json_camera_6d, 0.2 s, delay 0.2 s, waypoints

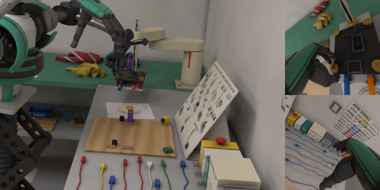R -113 -125 1194, -7 95 31, 100 9 -4, 96, tips 15 -12 123, 21 106 124, 4 106 125, -13 107 122, -28 104 102. L -110 -93 2152, -7 95 31, 34 31 -89, 33, tips 15 -23 124, 24 -71 126, 6 -71 125, -10 -40 66, -22 -39 60. Base. Camera 713, 8 -95 -31
{"right": {"position": [-0.113, -0.125, 1.194], "rotation": [0.067, -0.302, 0.951, 0.995, 0.090, -0.042], "gripper": 0.096, "thumb": [0.015, -0.012, 0.123], "index": [0.021, 0.106, 0.124], "middle": [0.004, 0.106, 0.125], "ring": [-0.013, 0.107, 0.122], "little": [-0.028, 0.104, 0.102]}, "left": {"position": [-0.110, -0.093, 2.152], "rotation": [0.938, -0.043, 0.344, 0.340, 0.313, -0.887], "gripper": 0.033, "thumb": [0.015, -0.023, 0.124], "index": [0.024, -0.071, 0.126], "middle": [0.006, -0.071, 0.125], "ring": [-0.010, -0.040, 0.066], "little": [-0.022, -0.039, 0.060]}, "base": [0.000, 0.000, 0.000]}

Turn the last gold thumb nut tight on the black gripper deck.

{"right": {"position": [-0.114, -0.124, 1.195], "rotation": [0.067, -0.301, 0.951, 0.995, 0.094, -0.040], "gripper": 0.096, "thumb": [0.015, -0.012, 0.123], "index": [0.021, 0.106, 0.124], "middle": [0.004, 0.106, 0.125], "ring": [-0.013, 0.107, 0.122], "little": [-0.028, 0.104, 0.102]}, "left": {"position": [-0.111, -0.093, 2.152], "rotation": [0.832, -0.105, 0.545, 0.549, 0.302, -0.779], "gripper": 0.033, "thumb": [0.015, -0.023, 0.124], "index": [0.024, -0.071, 0.126], "middle": [0.006, -0.071, 0.126], "ring": [-0.010, -0.040, 0.066], "little": [-0.022, -0.039, 0.060]}, "base": [0.000, 0.000, 0.000]}
